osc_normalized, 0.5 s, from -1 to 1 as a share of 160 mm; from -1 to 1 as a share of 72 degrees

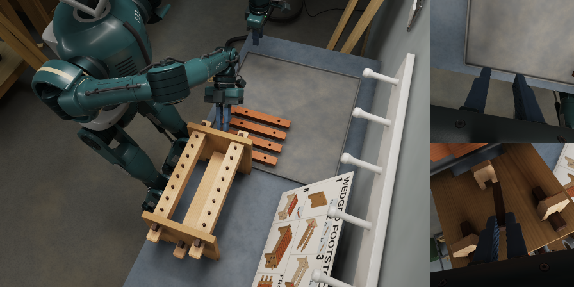R 413 -60 977, 20 -71 -67, 97 2 26, 11. L 401 321 997, 0 1 -100, -3 -100 -1, 30. Base. Camera 663 -594 1863, -24 46 -86, 93 37 -7

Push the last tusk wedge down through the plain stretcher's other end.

[-0.053, -0.090, -0.099, 0.005, 0.002, 0.000, 1.00, 0.000, 0.000, 0.000, 0.000, 0.000, 0.000, 0.46, 0.000, 0.000, 0.000]
